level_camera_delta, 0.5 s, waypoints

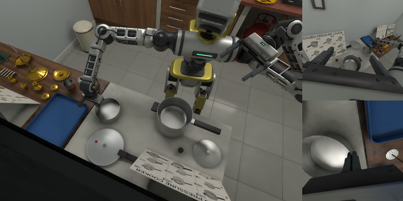R -321 908 495, 0 100 0, -92 0 40, 3. L 309 444 410, -81 43 -40, -46 -3 89, 110. Base. Camera 941, 1 86 51, 100 -2 0

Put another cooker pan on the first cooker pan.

R528403494500494500497 L500500500
